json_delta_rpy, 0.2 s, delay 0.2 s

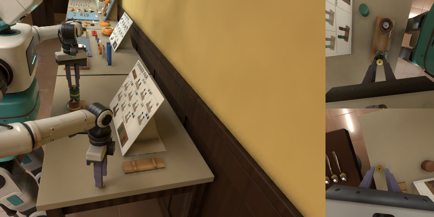R 362 -402 43, 0 0 -100, 36 93 0, 40. L 284 126 144, 0 -1 -100, -96 -30 0, 24. Base. Camera 320 -1003 693, 31 80 -51, 95 -30 11

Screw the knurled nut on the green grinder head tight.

{"left": {"rotation": {"roll": 0.0, "pitch": 0.0, "yaw": 2.5}, "grip": 0.30}}
